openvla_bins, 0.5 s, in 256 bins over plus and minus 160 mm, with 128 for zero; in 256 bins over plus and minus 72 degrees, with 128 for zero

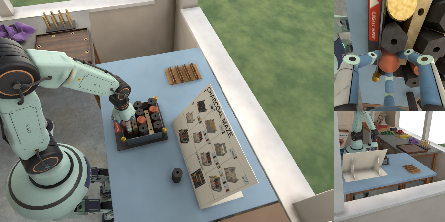R -185 60 971, -2 57 82, 100 9 -4, 35, tips 0 -26 146, 22 13 146, -22 13 146. Base. Camera 932, 1 -55 -84

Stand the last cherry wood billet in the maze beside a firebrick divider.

128 129 130 129 128 127 37 128 128 128 128 128 128 128 128 128 128 128 128
